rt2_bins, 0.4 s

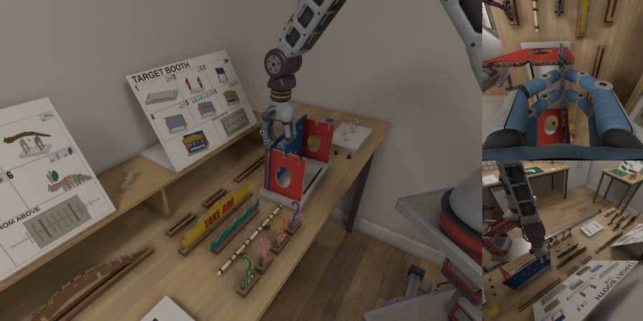R 497 -458 962, 1 -1 -100, 67 -74 1, 6, tips 18 -11 145, 18 11 147, -18 11 146, -18 -11 146. Base. Camera 783 239 1387, -20 -81 -55, -97 25 -2

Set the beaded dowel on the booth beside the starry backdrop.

0 142 140 157 128 128 126 214 128 123 130 128 133 128 128 133 128 128 123 129 128 128 128
